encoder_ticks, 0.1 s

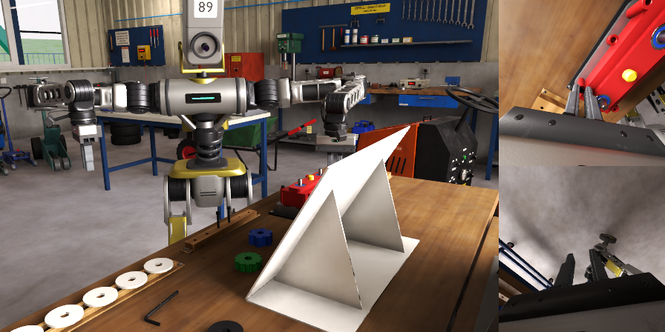R joints 110 82 -101 126 -83 95 -73, 330 -330 132, 1 0 -100, -89 -45 -1, 28. L joints 118 81 -121 114 -88 85 -168, 366 377 82, 0 0 -100, -34 -94 0, 10. Torso joints 380. Base. Camera 1502 28 412, -96 8 -25, 9 100 -2
3301,2982,895,3479,1106,3128,1215,28,3385,2966,672,3346,1052,3012,140,10,380,0,0,2048

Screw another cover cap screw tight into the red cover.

3301,2982,895,3479,1106,3128,1214,28,3384,2966,672,3347,1051,3010,141,24,380,0,0,2048
